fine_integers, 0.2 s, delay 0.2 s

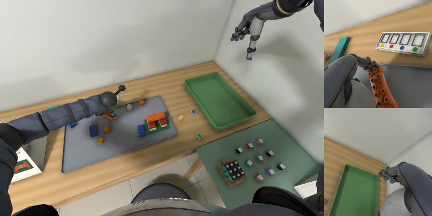R 533 -299 433, 0 0 -100, 100 0 0, 96, tips 15 -12 123, 21 106 124, 4 106 125, -13 107 122, -28 104 102. L 554 270 53, 0 -1 -100, -55 -83 1, 90, tips 15 5 125, 24 -100 125, 7 -100 126, -10 -40 62, -21 -39 56. Camera 124 -5 666, 59 -4 -81, -7 -100 0
53274,-29915,43278,-22202,-22220,11,9600,1494,-1203,12307,2111,10564,12424,395,10632,12533,-1255,10667,12163,-2815,10435,10223,55356,26960,5316,30015,-9062,23,9048,1477,514,12455,2375,-10020,12517,651,-10049,12554,-968,-4004,6163,-2066,-3914,5576

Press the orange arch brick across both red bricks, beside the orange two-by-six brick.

53243,-29930,43294,-22221,-22204,3,9600,1492,-1200,12307,2113,10562,12425,393,10631,12533,-1256,10665,12164,-2816,10434,10224,53587,20380,11032,26538,-16720,-8,7573,1599,-2461,12604,2280,-8426,12738,633,-8780,12617,-964,-4106,5759,-2068,-3965,5276
